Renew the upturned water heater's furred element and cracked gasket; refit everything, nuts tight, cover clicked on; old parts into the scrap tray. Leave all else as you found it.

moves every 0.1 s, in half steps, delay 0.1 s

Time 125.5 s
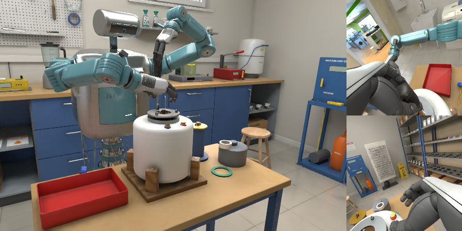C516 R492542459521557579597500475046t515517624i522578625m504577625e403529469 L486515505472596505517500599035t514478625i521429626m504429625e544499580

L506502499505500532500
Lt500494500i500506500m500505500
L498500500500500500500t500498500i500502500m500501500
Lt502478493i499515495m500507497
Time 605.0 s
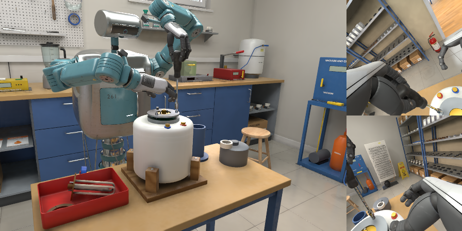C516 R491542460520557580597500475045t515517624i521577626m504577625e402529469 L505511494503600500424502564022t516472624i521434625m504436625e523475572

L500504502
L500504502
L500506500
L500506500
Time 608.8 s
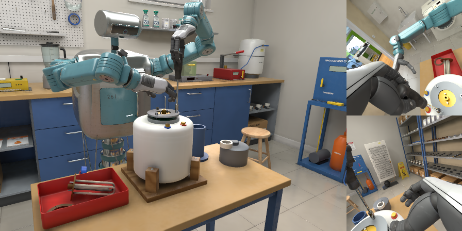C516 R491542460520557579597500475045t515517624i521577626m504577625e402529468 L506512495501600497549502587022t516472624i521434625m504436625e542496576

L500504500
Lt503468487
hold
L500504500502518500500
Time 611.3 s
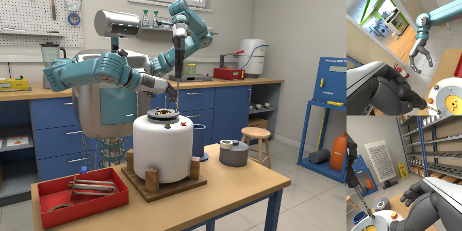C516 R491542460520557580597500475045t515517624i521577626m504577625e402529469 L506511495502600499483502598021t509472624i523436625m505434625e536484580

L500500500500496500500
Lt511467487
L500500500
hold
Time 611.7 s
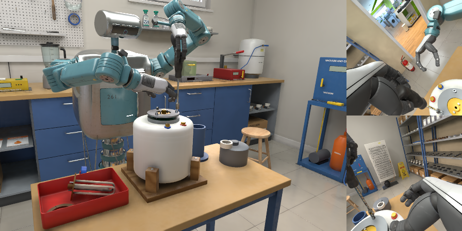C516 R492542460520557580597500475045t515517624i521577626m504577625e402529468 L506511494503600498473502596022t511472624i523436625m505435625e534482580

hold
L498500500
L496500500
L496502500
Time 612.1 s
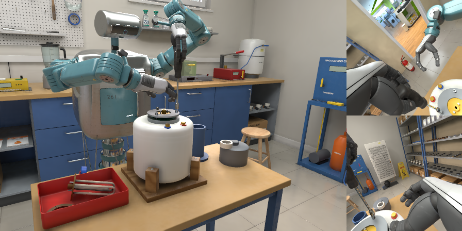C516 R491542460520557580597500475045t515517624i521577626m504577625e402529468 L506511494503600498473502596022t514473624i523435625m505436625e535482580

L496502500t508466486i497521492m500510496
hold
hold
L500500502
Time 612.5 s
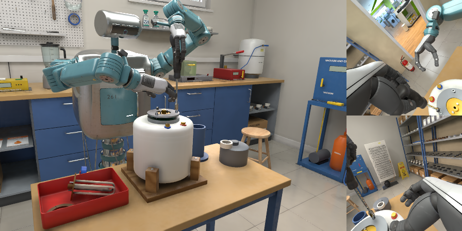C516 R491542460520557580597500475045t515517624i521577626m504577625e402529468 L505512495503600498473502596022t516473625i521435625m505437625e534482579

hold
L500500500t502466487m500508497
hold
hold
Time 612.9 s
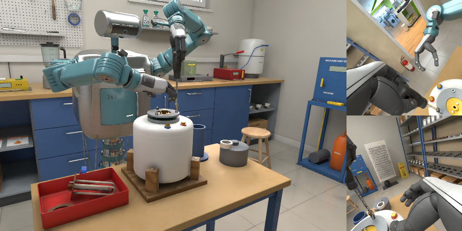C516 R491542460520557580597500475045t515517624i521577626m504577625e402529468 L505512495503600498473502596022t519472625i520434625m504438624e535482580

hold
L500498502
hold
L500498504t501467486
hold
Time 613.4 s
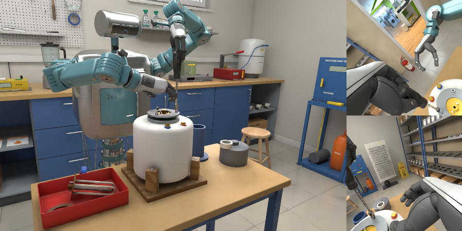C516 R491542460520557580597500475045t515517624i521577626m504577625e402529468 L505512495503600498473502596022t518472625i520434625m504437625e535482580

L502500502
hold
hold
hold
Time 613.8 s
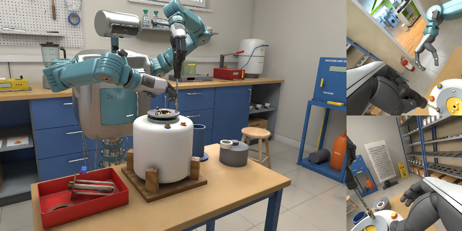C516 R491542460520557580597500475045t515517624i521577626m504577625e402529468 L505512495503600498473502596022t517472625i520434625m504437625e535483580

L500500502
hold
L500502502
Lt501467486
L502504500
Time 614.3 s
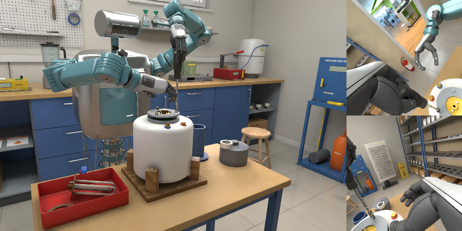C516 R491542460520557580597500475045t515517624i521577626m504577625e402529468 L505512496503600498473502596022t517472625i520434625m504437625e535483580

L502504500
L500504500500506500500
L500504500500514500500
L502506500500526500500
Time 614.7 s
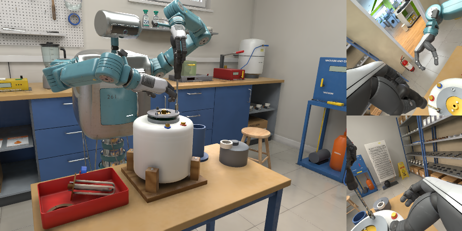C516 R491542460520557580597500475045t515517624i521577626m504577625e402529468 L505512496503600498475502597022t515472624i520434625m504436625e536483580

L502506500500532500500
L502506500502524502500
hold
L500506500
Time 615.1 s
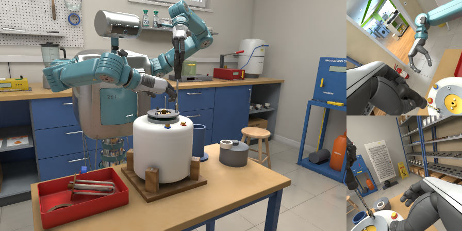C516 R491542460520557580597500475045t515517624i521577626m504577625e402529468 L506512496502600498492503600022t515472624i520434625m504436625e538487581

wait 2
L500502500
L500500500
hold
L500500498
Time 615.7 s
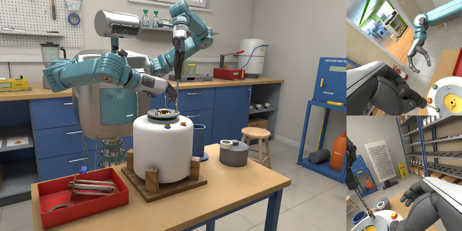C516 R491542460520557580597500475045t515517624i521577626m504577625e402529468 L506512496502600498493502600022t515472624i520434625m504436625e539487581

hold
hold
L500502500
L500504500500498500500
L500504500500490500500
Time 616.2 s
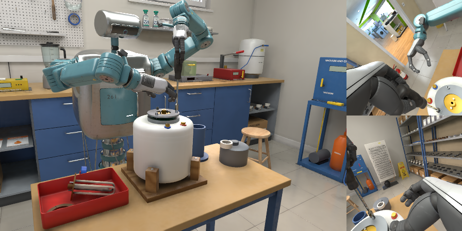C516 R491542460520557580597500475045t515517624i521577626m504577625e402529468 L506512495502600498493502600022t515472624i520434625m504436625e538487581

L498506500500478500500
L498506498500466500500
L498506498502460500500e475470494
L498506498502456500500
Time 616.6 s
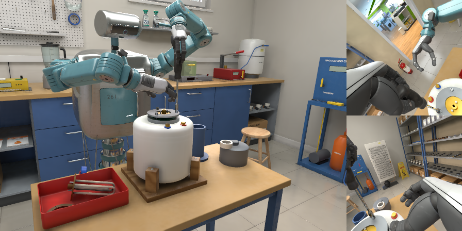C516 R491542460520557580597500475045t515517624i521577626m504577625e402529468 L505512495502600498475502597022t513472624i520434625m504436625e537485580

L500506500500458498500
L500506500500472498500
hold
hold
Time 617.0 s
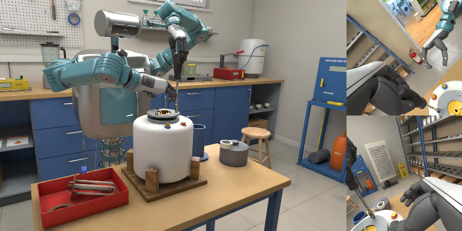C516 R491542460520557580597500475045t515517624i521577626m504577625e402529469 L505513495503600498454503589022t512472624i520434625m504435625e532480579

Lt507468487m501511495
hold
L502504500502510502500
L502506502502528502500
L504506502500540500500
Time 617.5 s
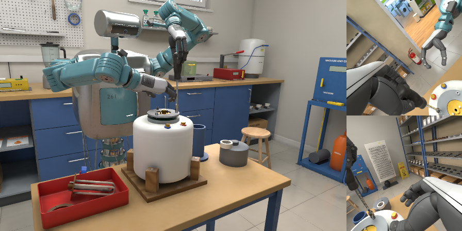C516 R491542460520557580597500475045t515517624i521577626m504577625e402529468 L505513495503600499458502591022t513472624i520434625m504435625e532480579

L504504502500544500500
L502500502500536500500
L500500500
hold
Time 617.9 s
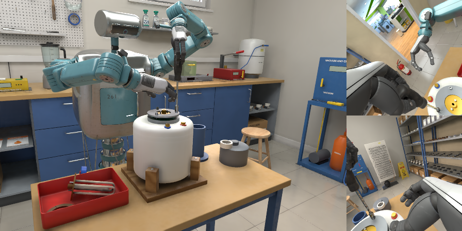C516 R491542460520557580597500475045t515517624i521577626m504577625e402529468 L506514495502600498484502599022t516472624i520434625m504436624e538486580

Lm500509497
hold
Lt504462483i500527489m500511496
L500504500t507450471i500535482m501516493
L500508500t505459481i501528488m501512495
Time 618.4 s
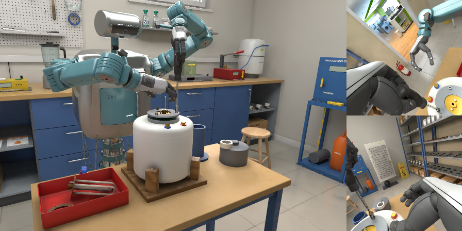C516 R491542460520557580597500475045t515517624i521577626m504577625e402529468 L506514495502600498484502599021t516472624i517434625m503437625e538486580

Lt501485496i503511497m501504499
Lt499501500i499499500m500499500
Lt497501500i495498500m500497500
Lt498502500i498498500m500497500
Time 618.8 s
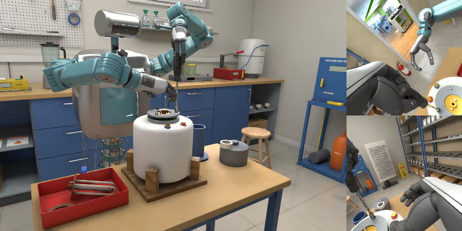C516 R491542460520557580597500475045t515517624i521577626m504577625e402529468 L506514495502600498484503599024t517474625i521432625m503437625e538486581

Lt499502500i499498500m500497500
Lt499506499i499495499m500494500
Lt499505499i500495499
Lt499502500i501497500
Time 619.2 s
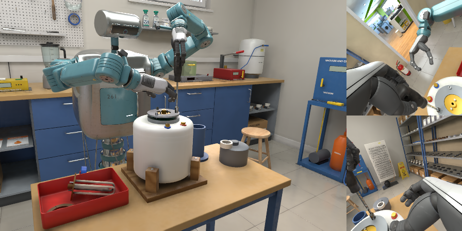C516 R491542460520557580597500475045t515517624i521577626m504577625e402529468 L506515495502600498484502599032t516477624i520429625m503432625e538486580

Li501501500m501498500
L500500500501500506500i501502501
L506502499495500533500e522524518
L514504497490498561500
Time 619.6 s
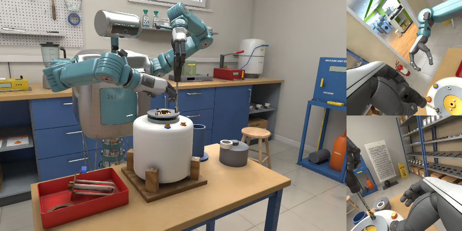C516 R491542460520557580597500475045t515517624i521577626m504577625e402529468 L505515495498600498484502599035t515478625i521428625m504429625e538487581

L520504496487496578500
L518506496487496576500t500496500i500504500m500502501
L510504497492498547500t500494500i500506500m500504501
L502500500498500518500i500506500
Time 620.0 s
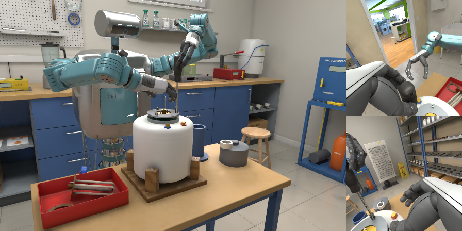C516 R492542460520557580597501475045t515517624i521577626m504577625e402529469 L507515494450586490481500598032t515477625i521430626m504429625e547500587

Lt500495500i500506500m500506500
L500500500t500500499i500501500m500506500
Li500501499m500506499
Lt500497499i500503499m500501499
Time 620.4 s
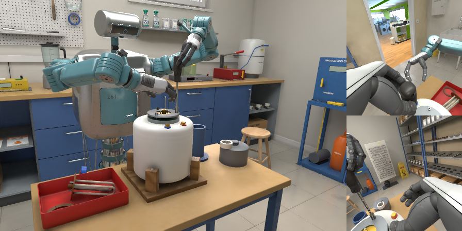C516 R491542460520557580597500475045t515517624i521577626m504577625e402529469 L507515494447584490482500598026t515475625i521433626m504435626e549502588

Lt502475493i499517495m500506497
Lt505457482i499528489m501512495
Lt505457481i499528488m501513494
Lt506456479i497530487m501514494
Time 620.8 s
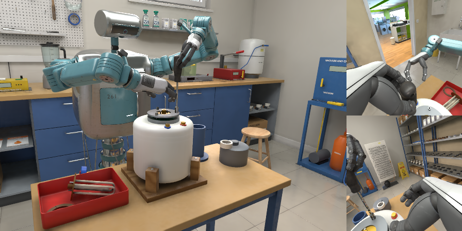C516 R491542460520557580597500475045t515517624i521577626m504577625e402529469 L507515494447584490482500598022t515473624i526435626m505437625e549502588

L498494500t507453475i494533484m500516493
L498492500498504500500t509451472i499536482m500518492
L500492498498520500500t509450471m500518491
L502494496500538500500t509450470i498537481m501519491
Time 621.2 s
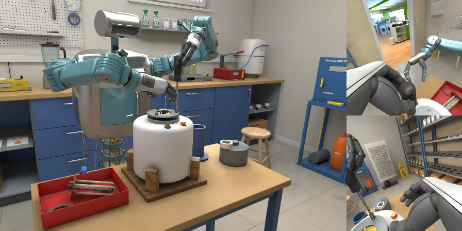C516 R491542460520557580597500475045t515517624i521577626m504577625e402529469 L507515494447584491484500599021t514472624i521435626m503436625e548502587

L501494494500552500500t510448468i498538480e491508449
L499494494500560500500
L496492496500562502500t506447467
L496492496500560502500
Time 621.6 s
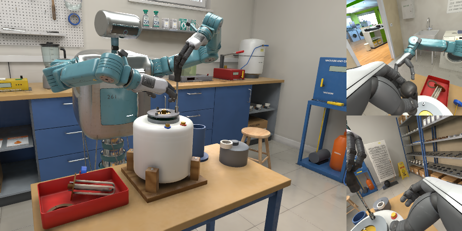C516 R492542459520557580597501475045t515517624i521577626m504577625e402529468 L507515493447584511521500598022t519474625i521436625m504438624e547505578

L496492500500540500500t503446466m501515492
L496492502502518500500
hold
hold
